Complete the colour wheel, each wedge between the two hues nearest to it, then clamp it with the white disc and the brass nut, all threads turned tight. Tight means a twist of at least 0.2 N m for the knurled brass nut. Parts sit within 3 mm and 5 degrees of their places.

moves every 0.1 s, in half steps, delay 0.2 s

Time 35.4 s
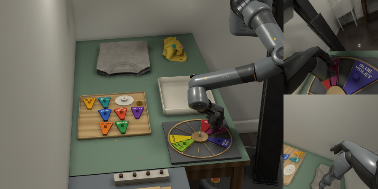C532 R479678756499600499402500519096t517487622i529606623m506607625r482607621e551648825 L568791651504600504436506423016t517469623i525437624m506436625r487459560e626706634

L500478500t500507500i500496500m500497500
L494458503500496500500t500503500m500497500r500500502
L472448517500486500500t500499500e499484494
L446448532500474500500r500500501
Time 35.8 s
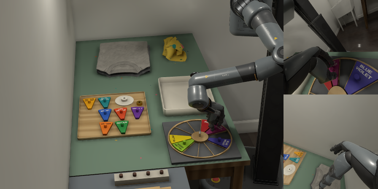C532 R479678756499600499402500519096t517487622i529606623m506607625r482607621e551648825 L568789651504600504436506423024t517475623i525434624m506434625r487460565e626705634

L420456547502464500500
L403470555502456500500
L397480556502454500500
L395486556502452500500
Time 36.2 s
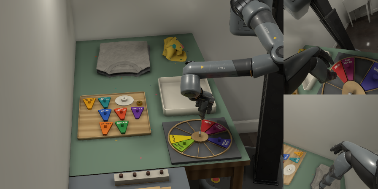C532 R479678756499600499402500519096t517487622i529606623m506607625r482607621e551647825 L555777659503600505454506411025t517474623i525432624m506433625r487460567e623705633

L395492556502452500500
L395498556502452500500
L393500556500450502500
L391502553500450502500
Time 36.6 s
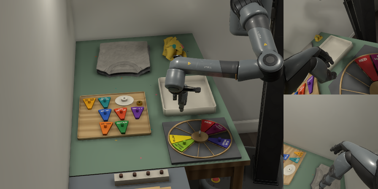C532 R479678756499600499402500519096t517487622i529606623m506607625r482607621e551647825 L532775671502600507488507401025t517474623i525432624m506433625r487460567e612713634

L391502555500448502500
L393506554500446502500
L393510554500446502500
L397516552500448504500
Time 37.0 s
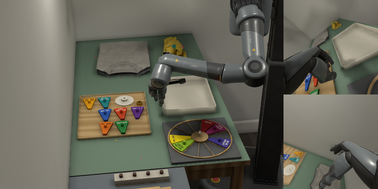C532 R479678756499600499402500519096t517487622i529606623m506607625r482607621e551647825 L509775682500600507525507403025t517474623i525432624m506433625r487460567e600720637

L416528542500456504500
L440538531500466502500
L468540518500480502500
L489538507
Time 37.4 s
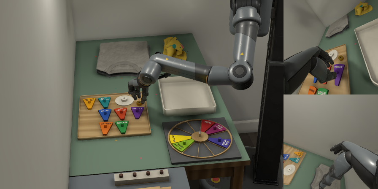C532 R479678756499600499402500519096t517487622i529606623m506607625r482607621e551647825 L489779692497600506556507418025t517474623i525432624m506433625r487460567e588727644

L502524500
hold
hold
hold
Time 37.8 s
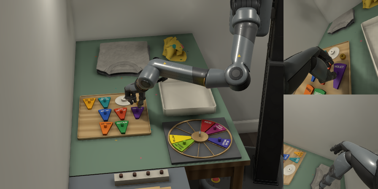C532 R479678756499600499402500519096t517487622i529606623m506607625r482607621e551647825 L486785694496600506561507421025t517474623i525432624m506433625r487460567e586730647

L504510497
L509522493
L507528493
L502526496t500498500i500502500m500503500
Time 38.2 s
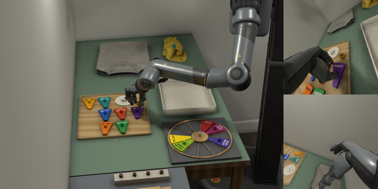C532 R479678756499600499402500519096t517487622i529606623m506607625r482607621e551647825 L487787693496600506561507421025t517474623i525432624m506433625r487460567e587731647

L500520500t500496500i500504500m500506500
L500514502t500496500
Lt500496500i500504500m500506499
Lt500496500i500504500m500506499
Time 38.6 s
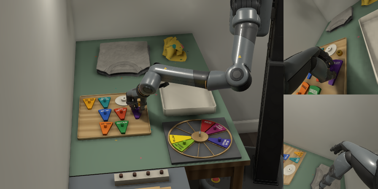C532 R479678756499600499402500519096t517487622i529606623m506607625r482607621e551647825 L487791692496600506561507421021t517473623i525434624m506435625r487460567e588732648

Lt500496500i500504500m500505500
Lt500496500i500504500m500499500
Lt500496500i500504500m500498500
Lt500496500i500504500
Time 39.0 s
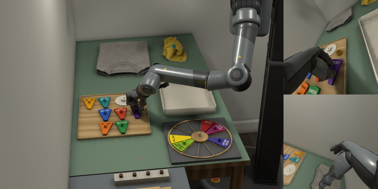C532 R479678756499600499402500519096t517487622i529606623m506607625r482607621e551647825 L487792692496600506561507421011t517468623i525439624m506442624r487460567e587732649

Lt500495500i500499500
Lt500495500i500499500
L500498500t500498499i500503499m500501499
L500478500t501493497i499507498m500504498r500500498
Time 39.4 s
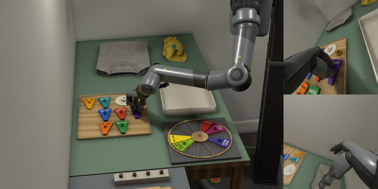C532 R479678756499600499402500519096t517487622i529606623m506607625r482607621e551647825 L487792693496600506561507421007t517464624i525441625m506440625r487460567e587732649

L502452498500502500500t501491497i499509498m500506498r500500497
L525436489500514500500t501490497i499507498
L551434476500528500500r500500497
L583448462500542500500t502489496r500500497
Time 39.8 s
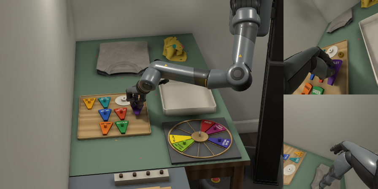C532 R479678756500600499402500519096t517487622i529606623m506607625r482607621e551647825 L488786692496600506559507420004t517463623i524443625m506442624r487460564e588730647

L602466452500554500500t502488496m500505498r500500497
L614480443500560498500t502486495i499507497m500506497r500500497
L614488441502558498500r500500497
L616494439502558498500t502486495i499508497m500507497
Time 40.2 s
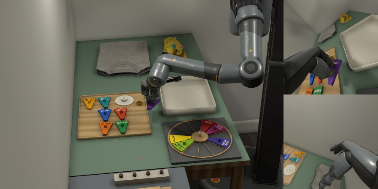C532 R479678756500600499402500519096t517487622i529606623m506607625r482607621e551647825 L504776685497600506535507407003t517462623i524443625m506442624r487460561e597721638

L616498437500558498500r500499498
L615500433500556498500
L613502429500556498500
L611504427500556498500r500499499
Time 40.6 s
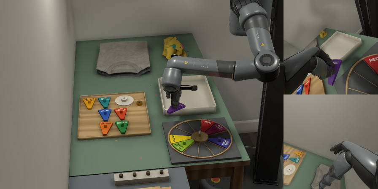C532 R479678756500600499402500519096t517487622i529606623m506607625r482607621e551647825 L528775672499600507494507400003t517462623i524444624m506442624r487460558e609713634

L608508424498554498500
L606512422498552498500
L600518423500550498500
L584530434500544496500
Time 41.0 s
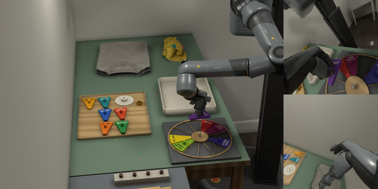C532 R479678756500600499402500519096t517487622i529606623m506607625r482607621e551647825 L552775657502600507455507411003t517462623i524444624m506442624r487458557e620705632

L563540447498534498500
L534542470498518498500
L513538490
L502524500
